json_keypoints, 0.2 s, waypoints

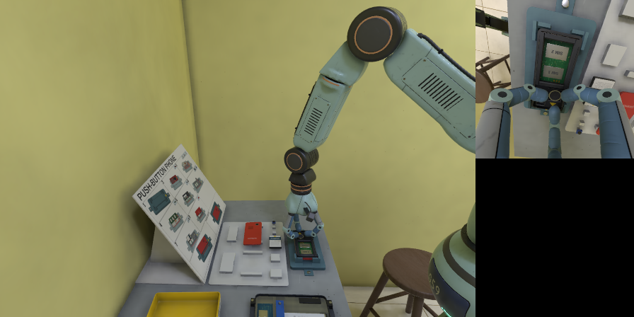R 358 -210 36, -1 0 -100, 94 -33 0, 23, tips 0 -20 132, 17 10 132, -17 10 133. Base. Camera 449 570 573, 11 -93 -34, -99 -9 -6
{"arm": {"points": [358.3, -209.7, 156.3, 337.3, -202.8, 36.4, 377.9, -217.2, 36.2], "thumb": [0.0, -19.7, 132.4], "index": [16.7, 9.8, 132.4], "middle": [-17.1, 9.5, 132.6]}, "base": [0.0, 0.0, 0.000]}

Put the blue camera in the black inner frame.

{"arm": {"points": [357.4, -209.8, 166.3, 336.3, -202.8, 46.4, 377.0, -217.2, 46.2], "thumb": [0.0, -19.2, 132.4], "index": [16.2, 9.4, 132.3], "middle": [-17.2, 9.5, 132.5]}}
